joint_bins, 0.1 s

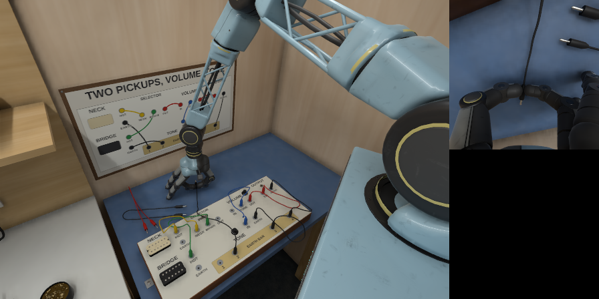R joints 33 69 18 99 -54 20 -23, 663 -194 8, 1 1 -100, 66 75 2, 2, tips 0 -15 157, 30 113 166, 0 10 159, -30 113 166. Torso joints 778. Base. Camera 182 341 724, 44 -68 -59, -84 -55 2

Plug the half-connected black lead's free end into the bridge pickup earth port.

129 126 129 129 129 129 127 0 128 130 127 128 126 129 128 126 127 128 127 129 128 128 128 128
